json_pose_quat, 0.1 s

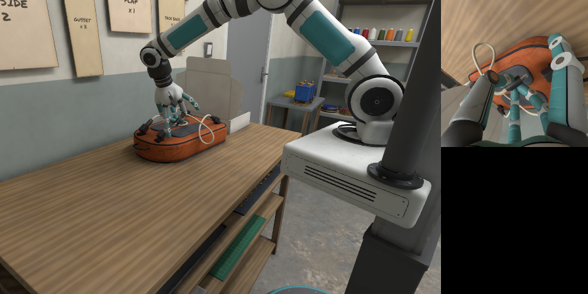R 647 179 161, 4 -37 -93, 97 22 -5, 13, tips 0 -15 146, 89 -29 145, 7 12 145, -8 12 145, -90 -29 145. Base. Camera -124 715 452, 65 -65 -39, -69 -72 5
{"arm": {"position": [0.647, 0.179, 0.161], "rotation": [0.133, 0.610, 0.770, -0.135], "gripper": 0.013, "thumb": [0.000, -0.015, 0.146], "index": [0.089, -0.029, 0.145], "middle": [0.007, 0.012, 0.145], "ring": [-0.008, 0.012, 0.145], "little": [-0.090, -0.029, 0.145]}, "base": [0.000, 0.000, 0.000]}

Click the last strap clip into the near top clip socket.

{"arm": {"position": [0.675, 0.182, 0.151], "rotation": [0.145, 0.619, 0.762, -0.121], "gripper": 0.000, "thumb": [0.000, 0.011, 0.128], "index": [0.089, -0.029, 0.146], "middle": [0.001, -0.008, 0.132], "ring": [0.000, -0.010, 0.131]}}
